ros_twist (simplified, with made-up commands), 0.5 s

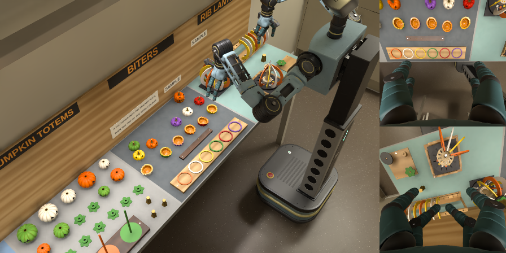R 441 -72 279, -1 1 -100, 22 98 1, 87, tips 19 -52 131, 19 51 131, -19 13 131, -19 -12 131. L 338 458 339, 0 0 -100, 0 -100 0, 112, tips 19 66 131, 19 -66 131, -19 -66 131, -19 66 131. Base. Camera -385 1499 1514, 44 -50 -75, -76 -64 -2

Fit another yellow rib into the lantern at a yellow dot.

right_twist: {linear: {x: 0.177, y: -0.081, z: -0.053}, angular: {x: -0.01, y: -0.02, z: 0.35}}
right_gripper: {position: 0.087}
right_thumb: {thumb_x: 0.000, thumb_y: 0.000, thumb_z: 0.000}
right_index: {index_x: 0.000, index_y: 0.000, index_z: 0.000}
right_middle: {middle_x: 0.000, middle_y: 0.000, middle_z: 0.000}
right_ring: {ring_x: 0.000, ring_y: 0.000, ring_z: 0.000}
left_twist: {linear: {x: 0.000, y: 0.000, z: 0.000}, angular: {x: 0.00, y: 0.00, z: 0.00}}
left_gripper: {position: 0.112}
left_thumb: {thumb_x: 0.000, thumb_y: 0.000, thumb_z: 0.000}
left_index: {index_x: 0.000, index_y: 0.000, index_z: 0.000}
left_middle: {middle_x: 0.000, middle_y: 0.000, middle_z: 0.000}
left_ring: {ring_x: 0.000, ring_y: 0.000, ring_z: 0.000}
cmd_vel: {linear: {x: 0.000, y: 0.000}, angular: {z: 0.000}}
